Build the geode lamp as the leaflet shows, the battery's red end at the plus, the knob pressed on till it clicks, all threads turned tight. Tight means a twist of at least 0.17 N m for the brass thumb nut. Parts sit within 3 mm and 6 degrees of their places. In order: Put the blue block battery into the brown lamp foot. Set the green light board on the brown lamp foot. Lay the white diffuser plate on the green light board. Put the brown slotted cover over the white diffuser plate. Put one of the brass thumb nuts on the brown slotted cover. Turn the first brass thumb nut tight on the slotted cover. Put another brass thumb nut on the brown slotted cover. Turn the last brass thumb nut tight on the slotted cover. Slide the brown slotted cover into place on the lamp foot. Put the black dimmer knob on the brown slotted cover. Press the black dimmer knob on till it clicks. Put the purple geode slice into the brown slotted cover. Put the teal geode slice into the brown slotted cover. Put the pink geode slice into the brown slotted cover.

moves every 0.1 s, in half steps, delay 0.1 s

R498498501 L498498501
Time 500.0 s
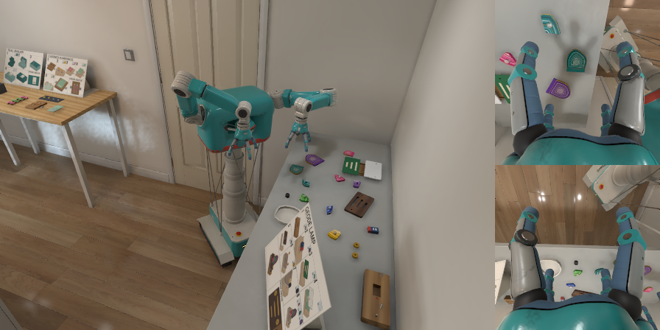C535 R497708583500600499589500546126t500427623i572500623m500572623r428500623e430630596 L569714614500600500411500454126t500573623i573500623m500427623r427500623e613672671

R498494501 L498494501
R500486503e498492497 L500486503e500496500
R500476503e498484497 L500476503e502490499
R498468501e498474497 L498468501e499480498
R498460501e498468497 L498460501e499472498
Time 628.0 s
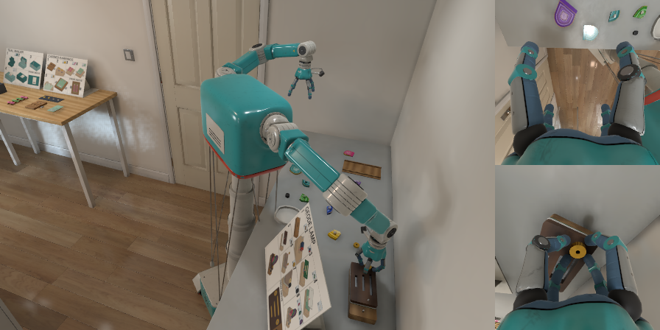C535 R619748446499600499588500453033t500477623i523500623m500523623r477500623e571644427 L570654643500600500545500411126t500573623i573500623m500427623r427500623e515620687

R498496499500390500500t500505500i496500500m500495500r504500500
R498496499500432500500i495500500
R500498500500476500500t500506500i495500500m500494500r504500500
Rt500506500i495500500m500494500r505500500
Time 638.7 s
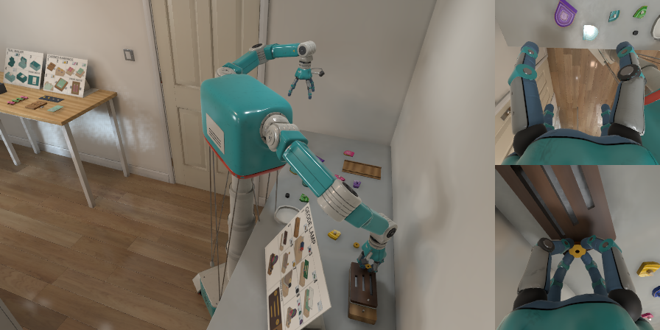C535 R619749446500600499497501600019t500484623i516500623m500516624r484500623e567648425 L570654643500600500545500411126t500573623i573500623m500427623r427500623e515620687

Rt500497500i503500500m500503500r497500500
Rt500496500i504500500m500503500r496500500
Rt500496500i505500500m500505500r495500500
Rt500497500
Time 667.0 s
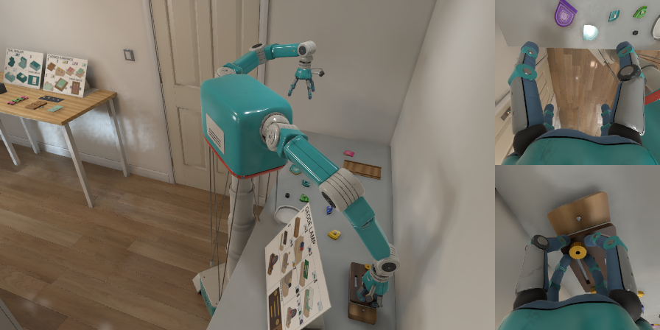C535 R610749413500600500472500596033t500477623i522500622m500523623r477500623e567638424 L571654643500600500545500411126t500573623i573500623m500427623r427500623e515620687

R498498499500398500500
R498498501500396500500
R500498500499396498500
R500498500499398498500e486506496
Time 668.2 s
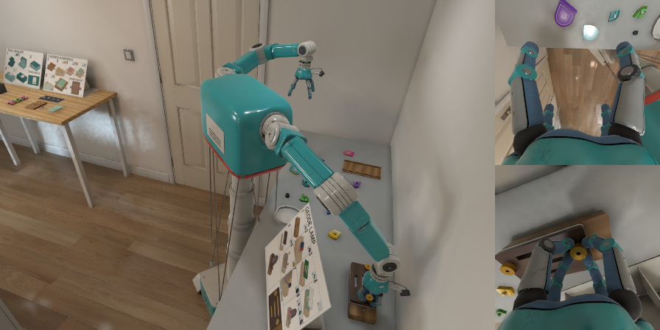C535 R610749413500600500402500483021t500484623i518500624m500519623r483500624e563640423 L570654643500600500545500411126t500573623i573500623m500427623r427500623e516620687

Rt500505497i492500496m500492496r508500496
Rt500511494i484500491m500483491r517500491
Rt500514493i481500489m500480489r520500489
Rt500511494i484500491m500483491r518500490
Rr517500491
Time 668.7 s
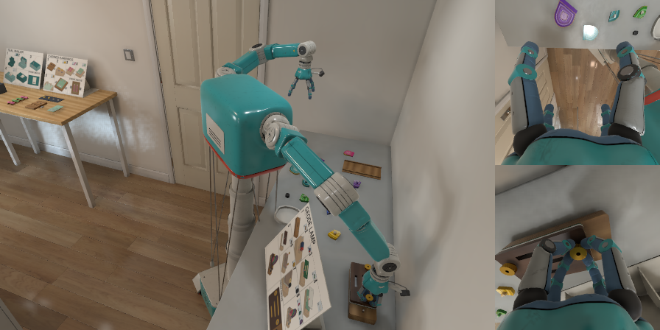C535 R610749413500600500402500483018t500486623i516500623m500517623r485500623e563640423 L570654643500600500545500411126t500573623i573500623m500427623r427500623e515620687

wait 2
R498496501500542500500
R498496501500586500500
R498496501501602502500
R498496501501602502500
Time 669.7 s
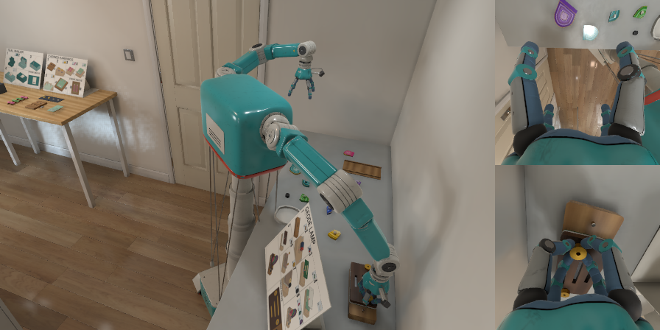C535 R610749413500600500439500579018t500486622i516500623m500517622r485500623e566638424 L571654643500600500545500411126t500573623i573500623m500427623r427500623e515620687

R497496503501604502500t500516491i477500486m499477487r524500486
R495496504500604500500r523500486
R493496504500602500500
R493496504501604502500m499478487
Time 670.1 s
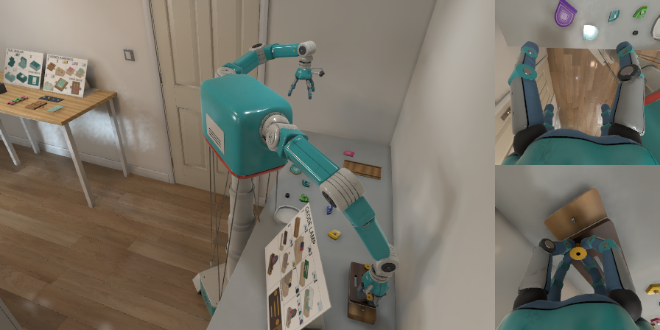C535 R609749413500600500511500599017t500486622i516500623m500517622r485500623e567637424 L571654643500600500545500411126t500573623i573500623m500427623r427500623e515620687

R493496504501604502500t500513493i481500489m499481490r520500489
R493496504500602500500t500511494i484500491m499484492r517500491
R491496505502602499500t500513493i482500489m499482490r519500489
R491496505502596501500t500510495i485500493m499485493r516500492
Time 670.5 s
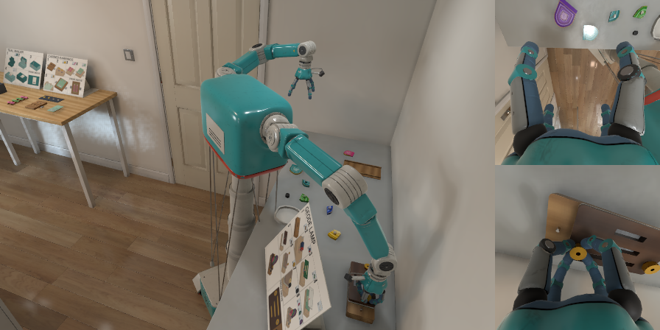C535 R608749414500600499578500563018t500486622i516500623m500517623r485500623e569635425 L571654643500600500545500411126t500573623i573500623m500427623r427500623e515620687

R494496502501558502500t500504499i495500498m500495498r506500498
R498496501500522500500t500499500i501500500m500501500r499500500
Rt500498500i502500500m500502500r498500500
Rt500497499i503500499m500503499r497500499
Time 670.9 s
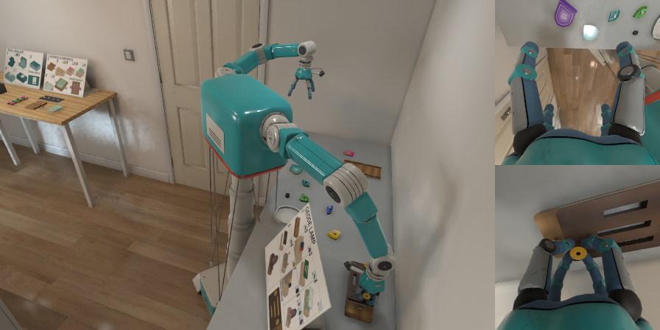C535 R607749414500600500598500521020t500485623i517500623m500518623r484500624e569634426 L571654643500600500545500411126t500573623i573500623m500427623r427500623e515620687

Rt500496499i504500499m500503499r497500499
Rt500494500i505500500m500505500r495500500
Rm500502501
Rm500501501
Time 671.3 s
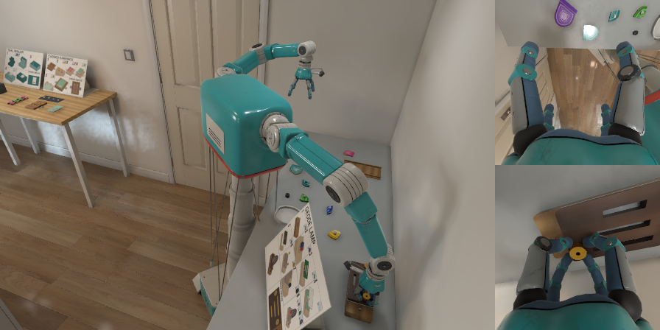C535 R607749414500600500598500521028t500480622i521500622m500522622r480500623e569634426 L570654643500600500545500411126t500573623i573500623m500427623r427500623e515620687

hold
R498496499500492500500
R498496501500450500500
R500496500499406498500e490506494
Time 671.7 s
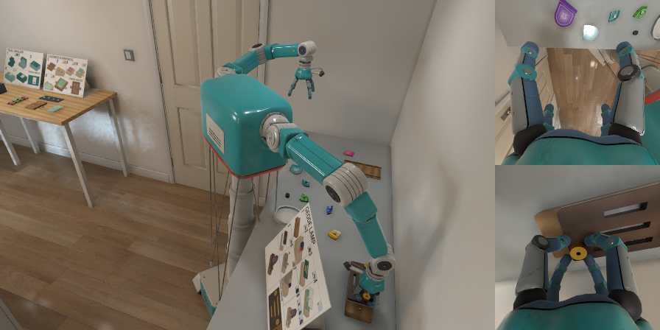C535 R607748414500600500596500528032t500477623i523500623m500523623r477500623e569634426 L571654643500600500545500411126t500573623i573500623m500427623r427500623e515620687

R500498500499388498500
R498498499500384500500
R500496500500386500500
R499498498499384498500
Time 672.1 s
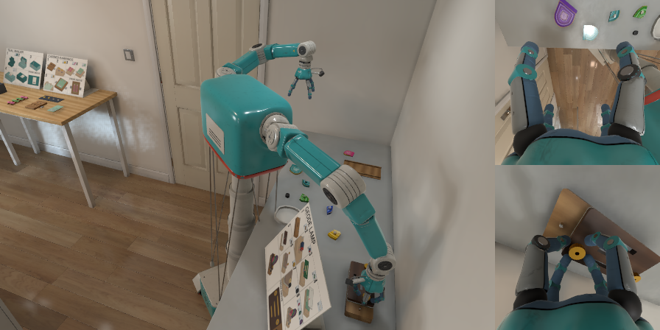C535 R607748414500600500544500590032t500477623i523500623m500523623r477500623e567635425 L570654643500600500545500411126t500573623i573500623m500427623r427500623e515620687

R500498500499382498500
R498498501499384498500
R498498501499384498500
R498498499499384498500
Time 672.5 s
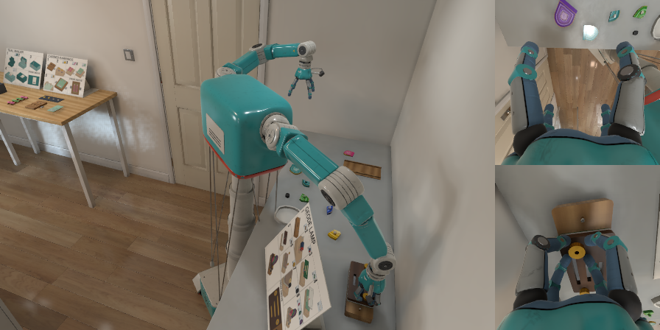C535 R607748414500600500458500591032t500477623i523500623m500523623r477500623e566636424 L570654643500600500545500411126t500573623i573500623m500427623r427500623e515620687

R499496498499384498500
R500496500499382498500
R500498500499384498500
R500498500499384498500
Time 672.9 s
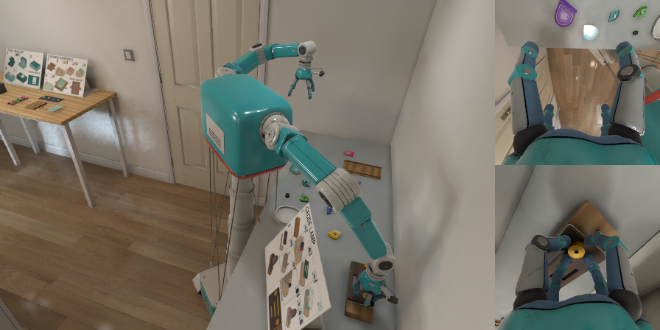C535 R607748414500600500403500526032t500477623i523500623m500523623r477500623e564637423 L570654643500600500545500411126t500573623i573500623m500427623r427500623e515620687

R498498499498384501500
R499498498498384499500
R500498500499384498500
R498498501500384500500
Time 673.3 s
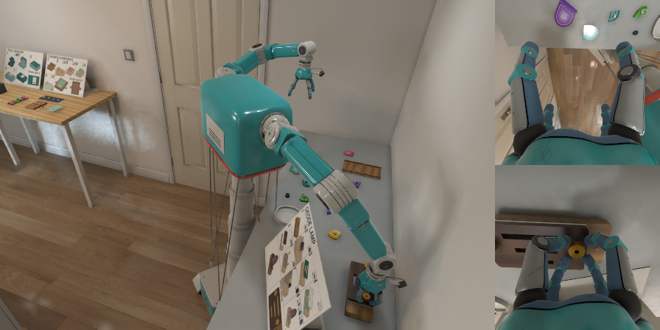C535 R607748414500600500418500443032t500477623i523500623m500523623r477500623e562638422 L571654643500600500545500411126t500573623i573500623m500427623r427500623e515620687

R498498499500384500500
R499498498499390498500t500503500i497500500m500495500r504500500
R500496500499432498500t500504500i496500500m500494500r505500500
R500498500500476500500t500504500i496500500m500494500r505500500
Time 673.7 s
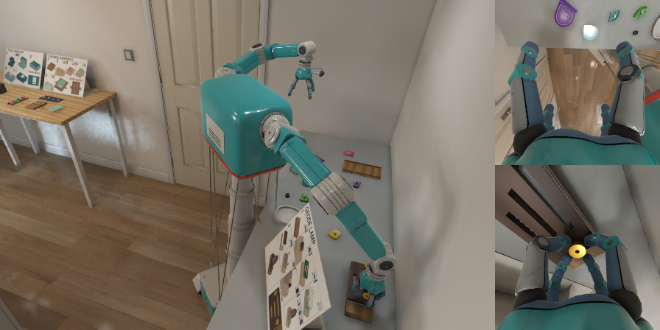C535 R607748414500600500485500401029t500479623i522500623m500521624r479500623e561639422 L570654643500600500545500411126t500573623i573500623m500427623r427500623e515620687

R500498500t500504500i495500500m500494499r505500499
Rt500504500i495500500m500494499r505500499
Rt500499500i501500500m500499499r505500500
Rt500505497i492500496m500490495r508500496
Rt500512494i482500491m500481490r517500491
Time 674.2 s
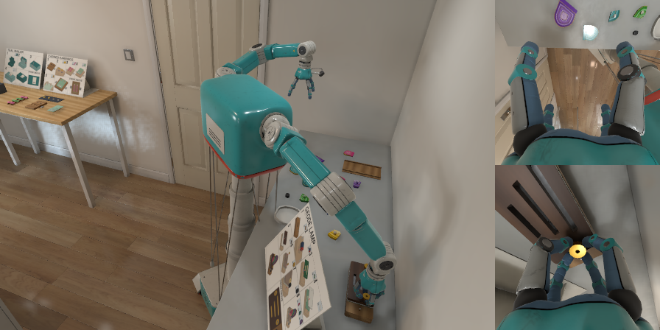C535 R607748414500600500489500401023t500481623i519500624m500517624r483500624e560639422 L570654643500600500545500411126t500573623i573500623m500427623r427500623e515620687

Ri482500491
Rm500483491r515500492
Rt500512494i482500490m500483491r516500491
Ri483500491m500484491r514500492
hold
R500496500500508500500t500514493i479500489m500481489r518500490
R500496500500548500500t500515492i477500487m501478487r520500488
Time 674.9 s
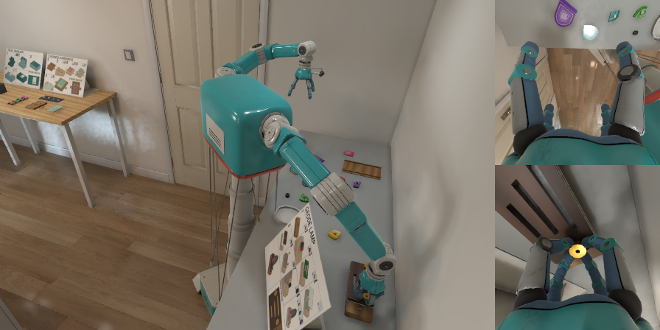C535 R607748414500600500489500401019t500483622i518500623m500515623r485500622e560640422 L570654643500600500545500411126t500573623i573500623m500427623r427500623e515620687

R500496500500590500500t500514493i479500489m501481489r517500490
R500496500500610500500t500511494i483500491m501485492r514500492e500498500
R500496500501614502500m501485492
R500496500502616501500i483499491m501485492
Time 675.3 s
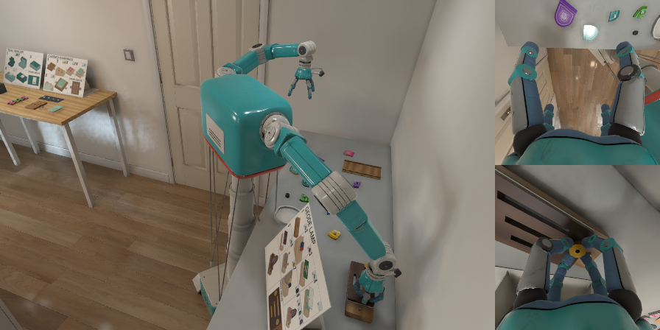C535 R607748414500600500438500422019t500482623i518500623m500515623r485500622e561639422 L571654643500600500545500411126t500573623i573500623m500427623r427500623e515620687

R499496498501616502500i483499491m501485492r514499492
R498496499500616500500
R498496499500616500500t500513494i483499491m501484492r516499492
R498496499501616502500t500514493i480499489m501482490r518499490
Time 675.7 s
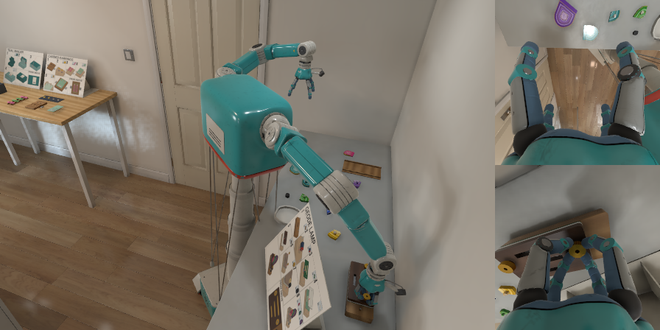C535 R607748414500600500400500498019t500482622i517500622m500515623r485500622e563638422 L571654643500600500545500411126t500573623i573500623m500427623r427500623e515620687

R498496499501614502500t500513494i483499491m501484492r516499492
R498496499501614502500t500514493i480499490m501481490r518499490
R498496499501616502500t500516492i478499488m501479488r521499488
R498496499501616502500i478499488m501479488r521499488
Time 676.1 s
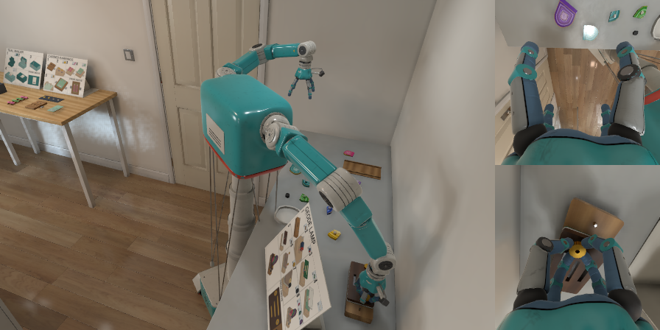C535 R607748414500600500433500575019t500483622i517500622m500515623r485500622e565637423 L571654643500600500545500411126t500573623i573500623m500427623r427500623e515620687

R496496499501616502500i478499487m501478487r522499487
R498496501500614500500i478499487m501477486r522499487
R498496501500616500500i478499487m501477486r522499487
R498496501501616502500i478499487m501477486r522499487
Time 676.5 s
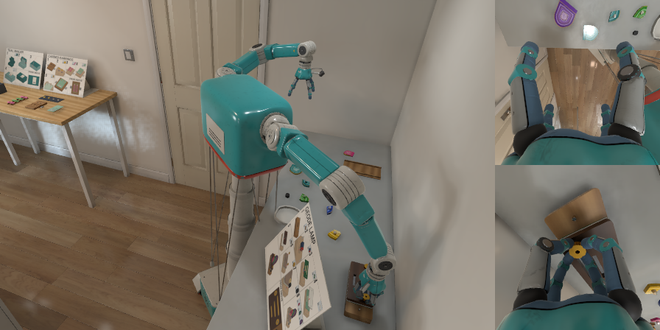C535 R607748414500600500514500599018t500483622i516500622m500515623r485500622e567635424 L571654643500600500545500411126t500573623i573500623m500427623r427500623e515620687

R498496501502616501500i478499487m501477486r522499487
R498496501500616500500t500515491i478499487m501477486r522499487
R498496501500608500500t500512494i483499491m501482491r517499491
R499496502500566500500t500504498i494500497m500494497r506500497
